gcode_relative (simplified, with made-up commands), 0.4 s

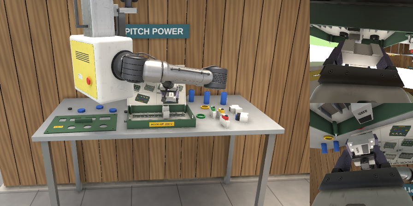R 457 38 162, 51 50 -71, -70 72 0, 60. L 494 74 112, -51 -49 -71, 70 -72 0, 80. Base. Camera -517 -1106 614, 57 75 -33, 80 -60 0

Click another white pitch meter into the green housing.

T1 G91 G1 X13.9 Y13.0 Z-17.8
T2 G91 G1 X0.0 Y0.0 Z0.0 A0.0 B0.0 C0.0 S69.8
